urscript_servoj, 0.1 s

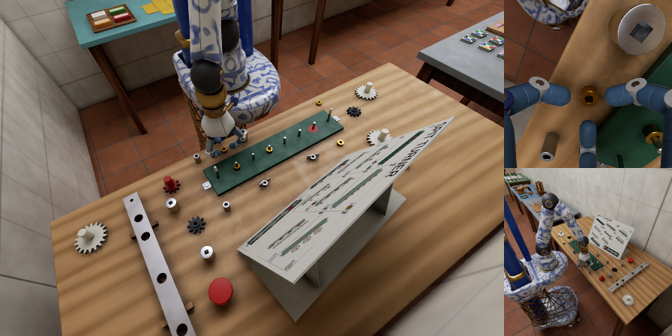R joints 12 14 -21 139 10 28 -42, 309 -155 857, 0 -1 -100, 100 1 0, 38, tips 0 -27 133, 23 13 132, -24 14 133. Torso joints 498. Base. Camera 771 -299 1423, -51 26 -82, 52 86 -5
servoj([0.2132, 0.2411, -0.3636, 2.4346, 0.1740, 0.4839, -0.7303])
rq_move(187)
set_thumb([0.000, -0.027, 0.133])
set_index([0.023, 0.013, 0.132])
set_middle([-0.024, 0.014, 0.133])
set_torso([0.498])
set_base([0.000, 0.000, 0.0000])

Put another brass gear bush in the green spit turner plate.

servoj([0.2266, 0.2677, -0.3473, 2.4422, 0.1975, 0.4506, -0.7496])
rq_move(204)
set_thumb([0.000, -0.022, 0.132])
set_index([0.019, 0.011, 0.132])
set_middle([-0.019, 0.011, 0.133])
